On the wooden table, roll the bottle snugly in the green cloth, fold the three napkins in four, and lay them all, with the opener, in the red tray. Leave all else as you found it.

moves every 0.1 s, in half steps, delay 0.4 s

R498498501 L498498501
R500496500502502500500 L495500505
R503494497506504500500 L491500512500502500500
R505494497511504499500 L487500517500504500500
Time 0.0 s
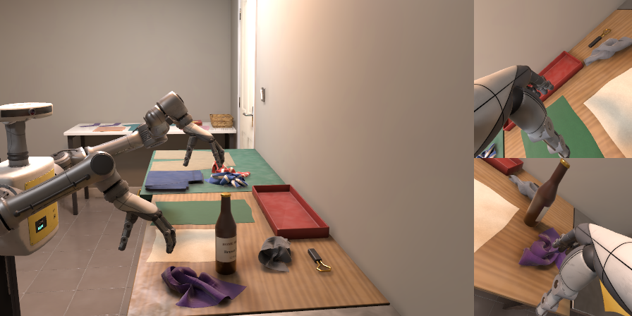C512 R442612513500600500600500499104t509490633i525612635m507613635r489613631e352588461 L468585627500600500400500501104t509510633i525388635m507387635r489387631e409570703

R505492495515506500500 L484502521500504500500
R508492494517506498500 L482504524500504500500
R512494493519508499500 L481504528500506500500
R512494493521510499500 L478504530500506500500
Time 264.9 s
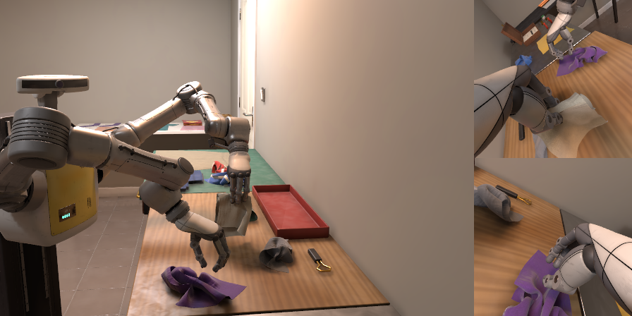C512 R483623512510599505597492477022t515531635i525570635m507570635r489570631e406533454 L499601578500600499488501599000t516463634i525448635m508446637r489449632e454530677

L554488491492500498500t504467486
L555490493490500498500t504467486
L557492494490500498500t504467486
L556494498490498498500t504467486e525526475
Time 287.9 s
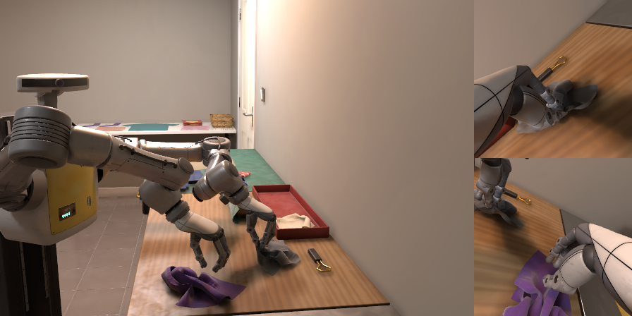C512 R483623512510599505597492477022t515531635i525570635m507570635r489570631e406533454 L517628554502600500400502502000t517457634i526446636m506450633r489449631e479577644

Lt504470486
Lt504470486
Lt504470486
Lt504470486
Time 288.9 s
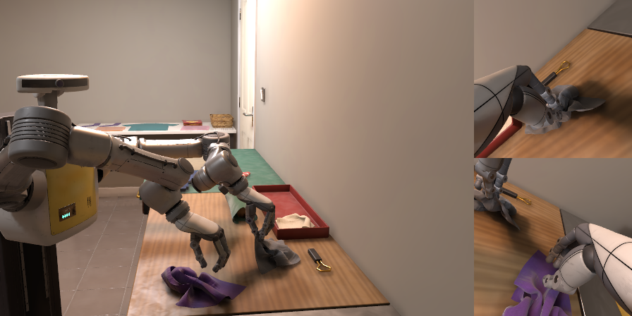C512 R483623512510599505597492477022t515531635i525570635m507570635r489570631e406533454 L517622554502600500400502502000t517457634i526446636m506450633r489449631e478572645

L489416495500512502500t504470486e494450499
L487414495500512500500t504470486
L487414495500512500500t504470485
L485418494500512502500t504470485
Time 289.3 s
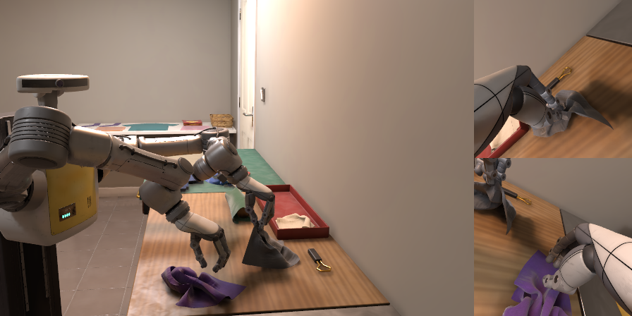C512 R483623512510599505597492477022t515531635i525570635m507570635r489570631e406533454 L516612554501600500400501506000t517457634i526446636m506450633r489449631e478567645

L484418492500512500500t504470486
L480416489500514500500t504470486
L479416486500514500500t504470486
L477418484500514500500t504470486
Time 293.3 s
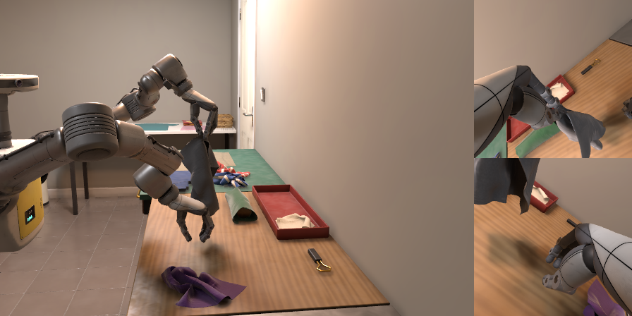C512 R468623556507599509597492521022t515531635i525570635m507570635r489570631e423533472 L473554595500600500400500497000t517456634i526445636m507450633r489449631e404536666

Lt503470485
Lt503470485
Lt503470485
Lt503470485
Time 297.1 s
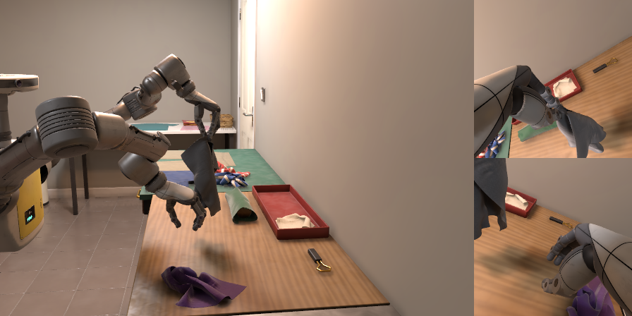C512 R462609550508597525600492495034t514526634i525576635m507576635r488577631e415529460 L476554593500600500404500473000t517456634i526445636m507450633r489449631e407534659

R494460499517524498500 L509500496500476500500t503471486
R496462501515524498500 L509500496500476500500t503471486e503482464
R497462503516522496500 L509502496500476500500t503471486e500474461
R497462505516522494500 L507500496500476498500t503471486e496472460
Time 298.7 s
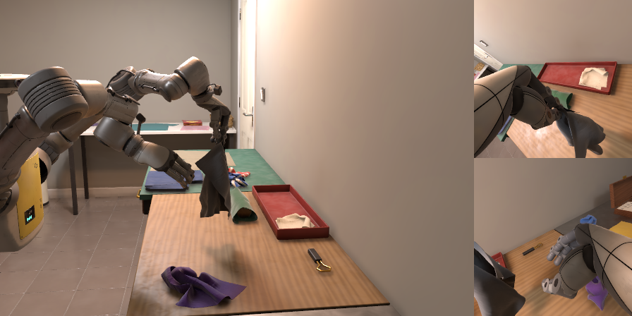C512 R461575553552570549570498429034t514526634i525576635m507576635r488577631e409516467 L485557588500600500448500415000t518456634i526445636m507451633r489449631e405516626

R505484520509516490500 L504500501500486500500t503471486
R504486517506512493500 L500498498500488500500t503471486e505510464
R502490515506508493500 L500500498502490500500t503471486
R501494511503506495500 L500498500500494498500t503471486
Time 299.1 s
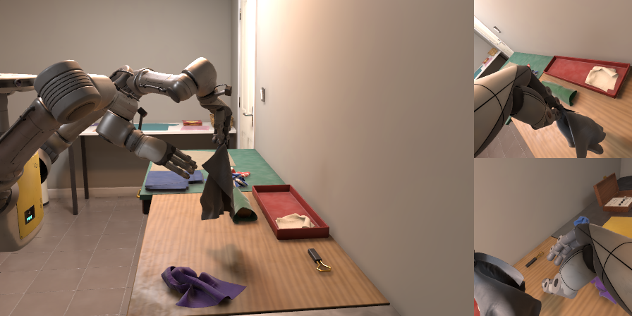C512 R463570558565560546558499419034t514526634i525576635m507576635r488577631e412512478 L487557587500600500463500407000t518456634i526445636m506451633r489449631e405516617

Lt503471486
Lt503471486
L496498501t503471486
Lt503471486
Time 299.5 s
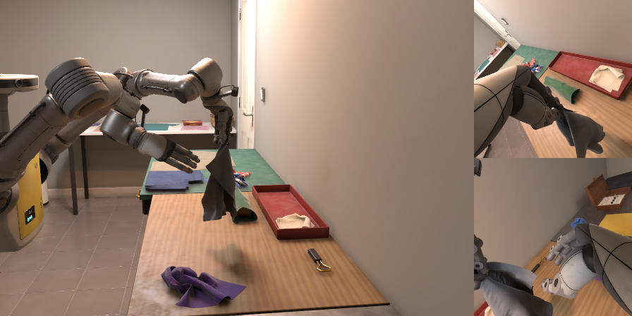C512 R465567561573554542550500413034t514526634i525576635m507576635r488577631e414512485 L489557586500600500472500404000t518456634i526445636m506451633r489449631e406518610

R498498501 Lt503471486
Lt503471486
R499498504 Lt503471486
L495500503t503471486
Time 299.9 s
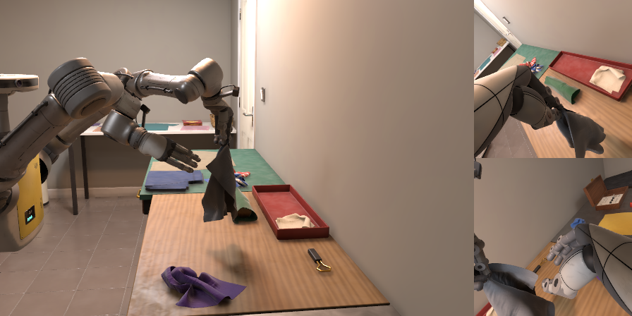C512 R465567562574553541549500413034t514526634i525576635m507576635r488577631e414511486 L489557586500600500472500404000t518456634i526445636m506451633r489449631e406518610

Lt503471486
Lt503471486
Lt503471486
Lt503471486
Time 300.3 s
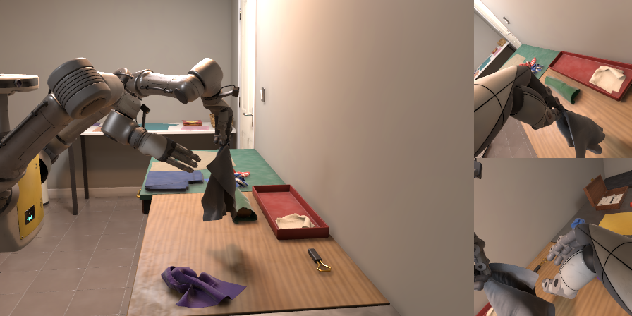C512 R466567562574553541549500413034t514526634i525576635m507576635r488577631e414512486 L489557586500600500472500404000t518456634i526445636m506451633r489449631e406518610

Lt503471486
Lt503471486
Lt503471486
Lt503471486
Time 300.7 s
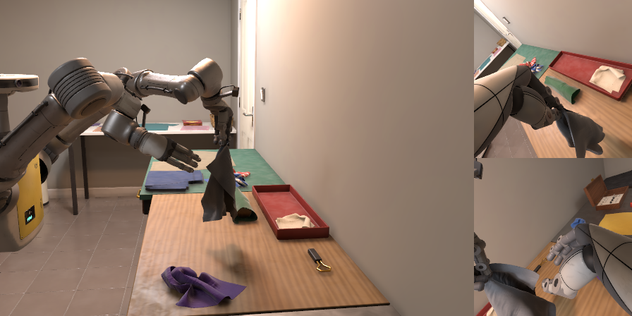C512 R466567562574553541549500413034t514526634i525576635m507576635r488577631e414512487 L489557586501600500472500404000t518456634i526445636m506451633r489449631e406518610

Lt503471486
Lt503471486
Lt503471486
Lt503471486
R501500504 Lt503471486
R506502508 Lt503471486
R514506510500498502500 Lt503471486
R521506514 Lt503471486
R523508514500498502500 L498498501t503471486
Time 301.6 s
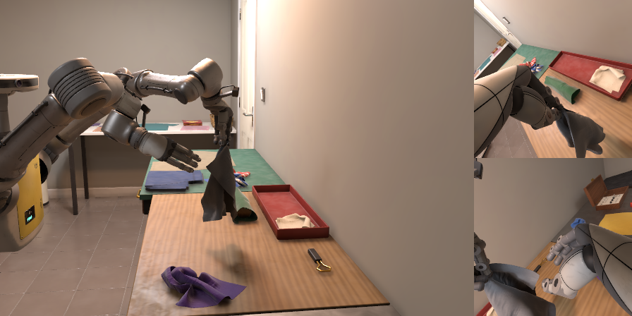C512 R466567562574553541549500413034t514526634i525576635m507576635r488577631e414512487 L489557586500600500472500404000t518456634i526445636m506451633r489449631e406518610

R521508514 Lt503471486
R521508514 Lt503471486
R521508516498498501500 Lt503471486
R521508516 Lt503471486
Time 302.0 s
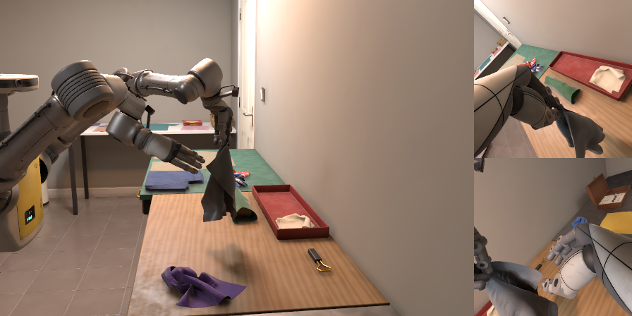C512 R469568564573554542549500413034t514526634i525576635m507576635r488577631e416513488 L489557586501600500472500404000t518456634i526445636m506451633r489449631e406518610

R521506514500498500500 Lt503471486
R518506511500498500500 Lt503471486
R514506510 Lt503471486
R507502506 Lt503471486
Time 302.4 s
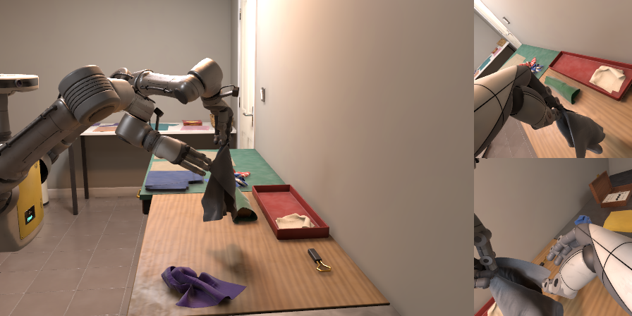C512 R475571567572555542550500414034t514526634i525576635m507576635r488577631e418515490 L489557586501600500472500404000t518456634i526445636m506451633r489449631e406518610

R500498502500500500500 Lt503471486
Lt503471486
Lt503471486
R498498501m500499500r500499500 Lt503471486
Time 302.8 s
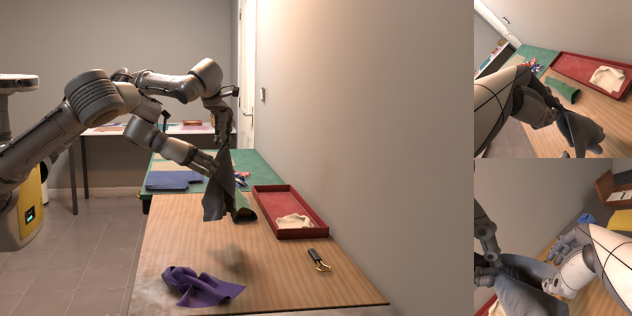C512 R479572569571556543551500414034t514526634i525576635m507576635r488577631e420517492 L489557586500600500472500404000t518456634i526445636m506451633r489449631e406518610

Rt501503500i500497500m500496500r500496500 Lt503471486
Rt501504500i500496500m500495500r500495500 Lt503471486
Ri500496500m500495500r500495500 Lt503471486
Rt500503500i500496500m500495500r500495500 Lt503471486
Rt500503500i500496500m500495500r500495500 Lt503471486
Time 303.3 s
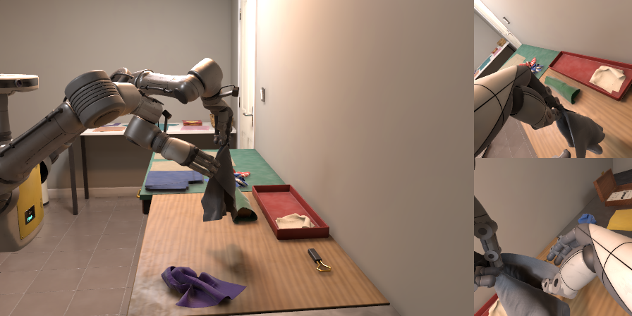C512 R480572569571556543551500414034t514526634i525576635m507576635r488576631e420518492 L489557586501600500472500404000t518456634i526445636m506451633r489449631e406518610

Ri500496500m500495500r500495500 Lt503471486
Rt500503500i500496500m500495500r500495500 Lt503471486
Rt500503500i500495500m500495500r500495500 Lt503471486
Rt501503500i500495500m500495500r500495500 Lt503471486
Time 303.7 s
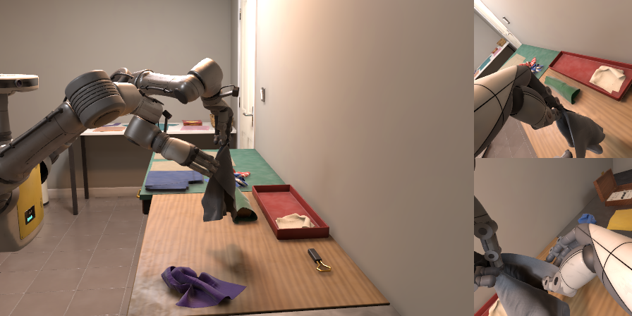C512 R480572569571556543551500414024t515530634i525571635m507570635r489570631e420518492 L489557586500600500472500404000t518456634i526445636m506451633r489449631e406518610

Rt501503500i500495500m500495500r500495500 Lt503471486
Rt501504500i500495500m500495500r500494500 Lt503471486
Ri500495500m500495500r500495500 Lt503471486
Rt501504501i500495500 Lt503471486
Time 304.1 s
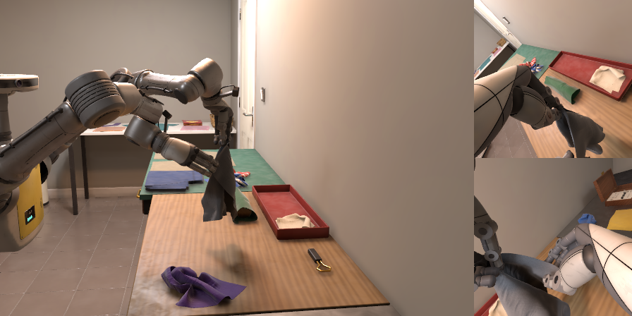C512 R480572569571556543551500414015t516533634i525565635m507563635r489564632e420518492 L489557586500600500472500404000t518456634i526445636m506451633r489449631e406518610

Rt501504501i499496500 Lt503471486
Rt501505500 Lt503471486
Rt501506500i500496500m500497500r500497500 Lt503471486
Rt501506500i500495499m500496500r500496500 Lt503471486
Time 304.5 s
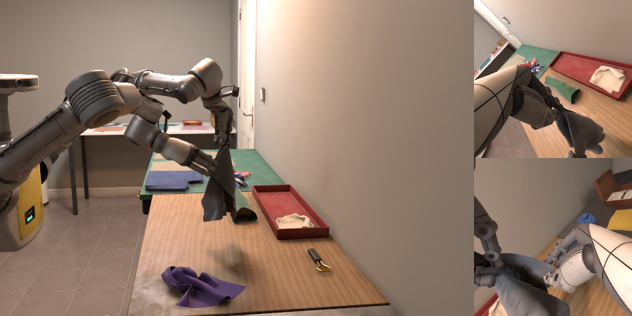C512 R480572569571556543551500414004t516537634i525559636m507557636r489557632e420518492 L489557586500600500472500404000t518456634i526445636m506451633r489449631e406518610

Rt501507500 Lt503471486
Rt501507498i499497499 Lt503471486
Rt502520493i497490496m499492496 Lt503471486
Rt504531487i495484493m499488494 Lt503471486
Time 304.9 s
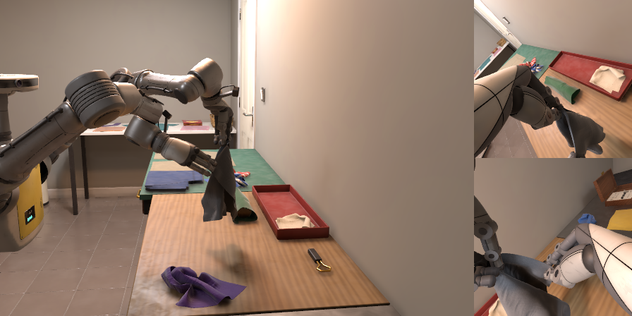C512 R480572569571556543551500414000t517541635i525556636m507555636r489555632e420518492 L489557586500600500472500404000t518456634i526445636m506451633r489449631e406518610

Rt505537483i495482491m499487493 Lt503471486
Rt505536483i494484492 Lt503471486
Rt504534483i492486493 Lt503471486
Rt504533484i494483492 Lt503471486
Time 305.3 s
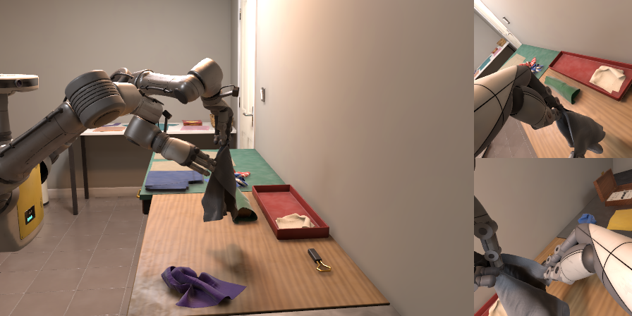C512 R480572569571556543551500414000t517542636i525553635m507554637r489552632e420518492 L489557586500600500472500404000t518456634i526445636m506451633r489449631e406518610

Rt504533484 Lt503471486
Rt504533484 Lt503471486
Rt504533484 Lt503471486
Rt504533484 Lt503471486
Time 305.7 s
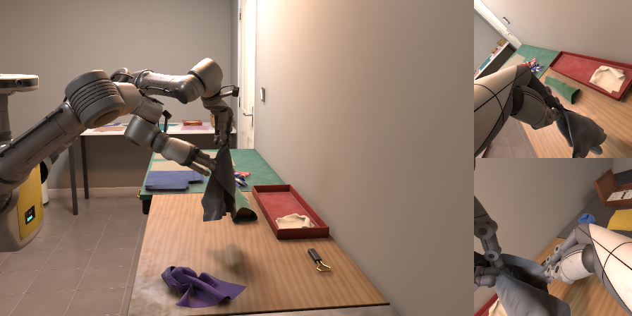C512 R480572569571556543551500414000t518546635i526553635m509553637r489552632e420518492 L489557586500600500472500404000t518456634i526445636m506451633r489449631e406518610

Rt504533484 Lt503471486
Rt504533484 Lt503471486
Rt504533484 Lt503471486
Rt504533484 Lt503472487r500499500
Rt504533484 Lt501482492i497511496m500497500r500494501
Rt504533484 Lt499503498i499494499m500488501r500486501
Rt504533484 Lt497518501i500482500m500476503r500482500
Rt504533484 Lt496521501i500480499m501479503r500480500
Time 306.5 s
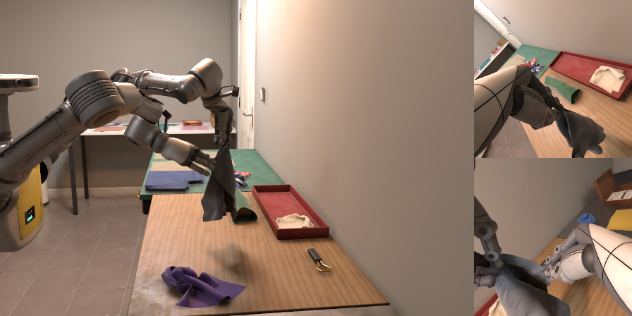C512 R480572569571556543551500414000t518546635i526553635m509553637r489552632e420518492 L489557586500600500472500404000t518456634i526445636m506451633r489449631e406518610

Rt504533484 Li499484499m500486501r500488500
Rt504533484 Lt499505500i499494500
Rt504533484
Rt504533484 Li500501500
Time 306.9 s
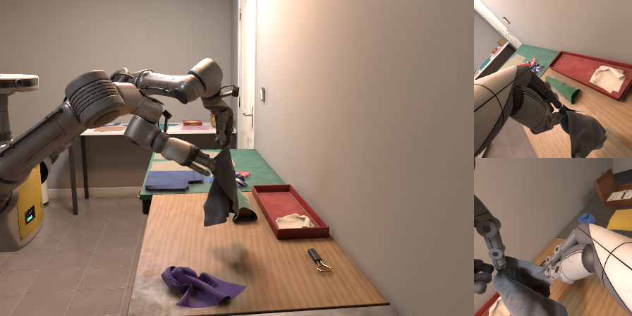C512 R480572569571556543551500414000t518546635i526553635m509553637r489552632e420518492 L489557586500600500472500404016t516465634i526434636m507432635r489432632e406518610

Rt504533484
Rt504533484
Rt504533484
Rt504533484
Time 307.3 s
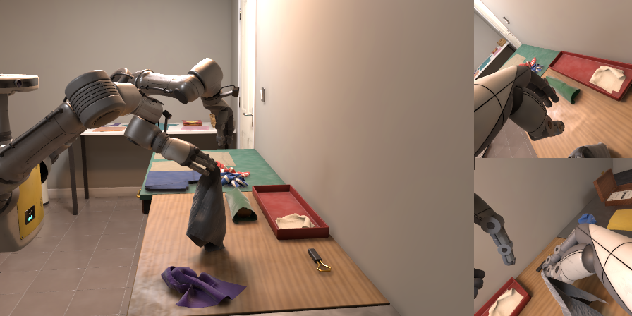C512 R480572569571556543551500414000t518546635i526553635m509553637r489552632e420518492 L489557586500600500472500404035t514475634i525423636m507424635r489424632e406518610

Rt504533484
Rt504533484
Rt504533484
Rt504533484
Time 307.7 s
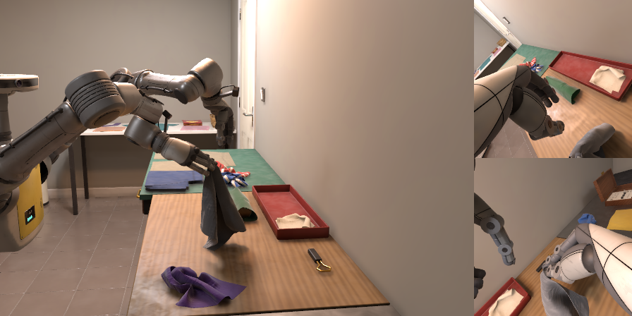C512 R480572569571556543551500414000t518546635i526553635m509553637r489552632e420518492 L489557586500600500472500404035t514475634i525424635m507424635r489424632e406518610

Rt504533484
Rt504533484
Rt504533484 L497494503
Rt504533484 L497488503
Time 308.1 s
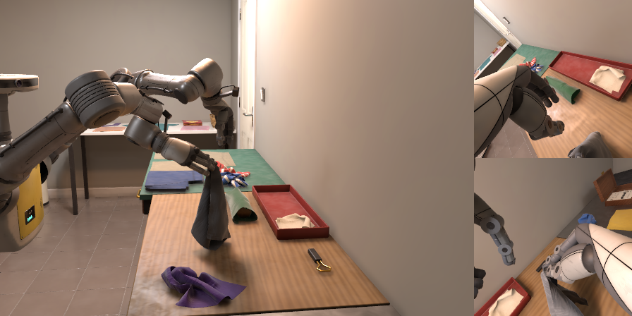C512 R480572569571556543551500414000t518546635i526553635m509553637r489552632e420518492 L489557586500600500472500404035t514475634i525424635m507424635r489424632e406518610

Rt504533484 L497484505500502500500
Rt504533484 L499482506500504500500
Rt504533484 L498480508500504500500e498498493
R498498500t504533484 L496480509499504498500e496492499
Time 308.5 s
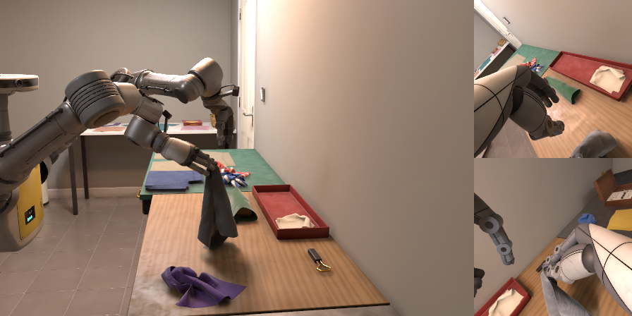C512 R480572569571556543551500414000t518546635i526553635m509553637r489552632e420518492 L489557587500600500472500404035t514475634i525424635m507424635r489424632e406518610

Rt504533484 L495480511499506498500
R496496499t504533484 L495482513499508498500
R498494500498498500500t504533484 L496486517499508496500
R499494498498498501500t504533484e497496497 L495492519499510496500
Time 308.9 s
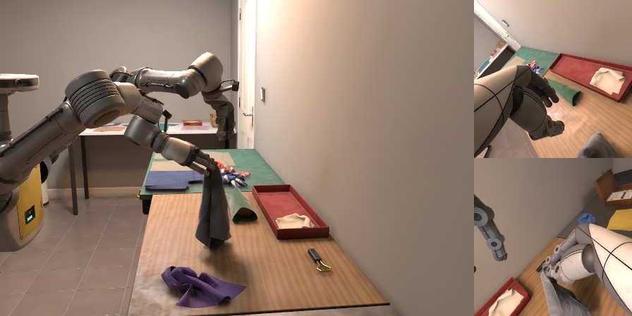C512 R480572569571556543551500414000t518546635i526553635m509553637r489552632e420518492 L489553588500600500470500405035t514475634i525424635m507424635r489424632e405517609

R497494495497496503500t504533484 L490496524497512495500
R498490493496492507500t504533484 L486500532496516493500
R499486489493488511500t504533484 L482502539494520492500
R499484487489486512500t504533484 L481502545494520492500
